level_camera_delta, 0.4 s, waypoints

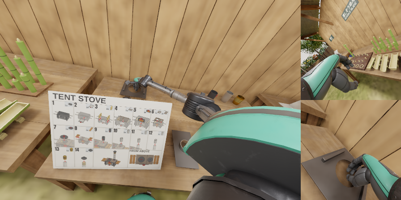R -24 516 682, -7 97 22, -30 -23 93, 4, tips 15 37 124, 24 57 125, 6 56 125, -10 40 66, -22 39 59. L -574 107 -106, -31 88 36, 59 47 -65, 47, tips 15 -16 124, 24 -77 125, 6 -77 126, -10 -40 66, -22 -39 59. Base. Head -43 32. Camera 533, 12 66 74, 99 -17 0

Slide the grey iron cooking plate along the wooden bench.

R516500490500500500501t500500500i500500500m500500500r500500501l500500500 L500500500500500500501t500500500i500499500m500499500r500500500l500500500 B500500500
